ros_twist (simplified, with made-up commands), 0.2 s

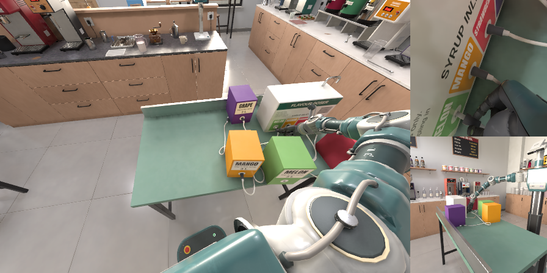R 425 -653 49, 65 50 -57, -10 -69 -72, 2, tips 16 35 124, 16 58 125, 7 45 63, -10 43 56, -22 42 51. Base. Camera 121 -37 690, 56 -24 -80, -40 -92 0

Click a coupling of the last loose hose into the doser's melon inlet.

twist: {linear: {x: 0.010, y: -0.007, z: 0.003}, angular: {x: 0.00, y: 0.00, z: 0.00}}
gripper: {position: 0.000}
thumb: {thumb_x: 0.000, thumb_y: 0.000, thumb_z: 0.000}
index: {index_x: 0.000, index_y: 0.000, index_z: 0.000}
middle: {middle_x: 0.000, middle_y: 0.000, middle_z: 0.000}
ring: {ring_x: 0.000, ring_y: 0.000, ring_z: 0.000}
little: {little_x: 0.000, little_y: 0.000, little_z: 0.000}
cmd_vel: {linear: {x: 0.000, y: 0.000}, angular: {z: 0.00}}
